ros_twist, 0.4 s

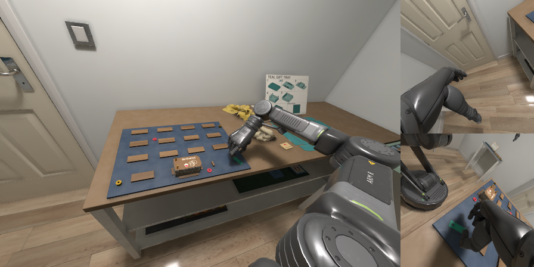R 354 -475 40, 0 1 -100, 2 100 1, 16, tips 17 25 106, 17 68 107, 6 43 74, -10 40 65, -21 39 59. L 404 448 289, 0 0 -100, -100 0 0, 96, tips 15 12 123, 21 -106 124, 4 -106 125, -13 -107 122, -28 -104 102. Base. Head -38 30. Camera 151 -56 470, 59 -53 -61, -60 -79 10

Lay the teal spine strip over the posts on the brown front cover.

right_twist: {linear: {x: -0.001, y: -0.002, z: -0.006}, angular: {x: 0.00, y: 0.00, z: 0.02}}
right_gripper: {position: 0.016}
right_thumb: {thumb_x: 0.000, thumb_y: 0.000, thumb_z: 0.000}
right_index: {index_x: 0.000, index_y: 0.000, index_z: 0.000}
right_middle: {middle_x: 0.000, middle_y: 0.000, middle_z: 0.004}
right_ring: {ring_x: -0.002, ring_y: 0.000, ring_z: 0.001}
right_little: {little_x: -0.001, little_y: 0.000, little_z: 0.004}
left_twist: {linear: {x: -0.001, y: 0.001, z: 0.000}, angular: {x: 0.00, y: 0.00, z: 0.00}}
left_gripper: {position: 0.096}
left_thumb: {thumb_x: 0.000, thumb_y: 0.000, thumb_z: 0.000}
left_index: {index_x: 0.000, index_y: 0.000, index_z: 0.000}
left_middle: {middle_x: 0.000, middle_y: 0.000, middle_z: 0.000}
left_ring: {ring_x: 0.000, ring_y: 0.000, ring_z: 0.000}
left_little: {little_x: 0.000, little_y: 0.000, little_z: 0.000}
cmd_vel: {linear: {x: 0.000, y: 0.000}, angular: {z: 0.000}}
head: {pan: 0.00, tilt: 0.00}
